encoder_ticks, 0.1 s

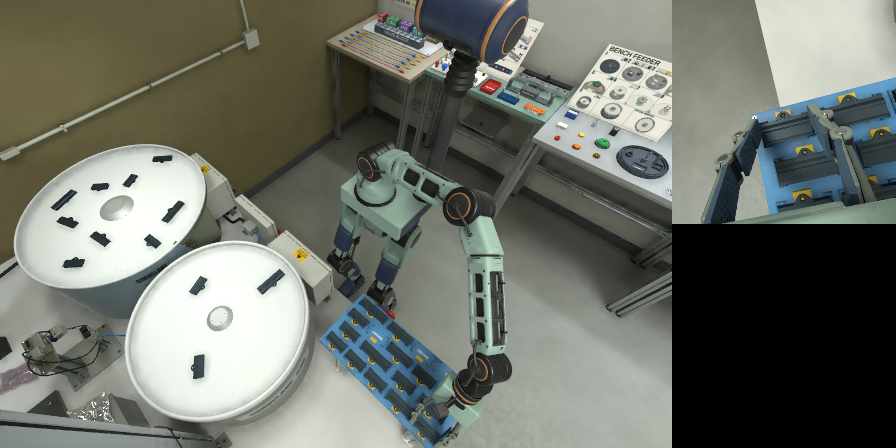R joints -80 66 -37 63 9 43 61, 474 563 8, 50 0 -87, 0 -100 0, 62. Torso joints 424. Base. Camera 657 446 1011, -40 -41 -82, -70 72 -3
1140,2797,1626,2767,2147,2540,2739,62,424,0,0,2048

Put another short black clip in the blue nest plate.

1143,2798,1627,2760,2147,2548,2736,77,424,0,0,2048
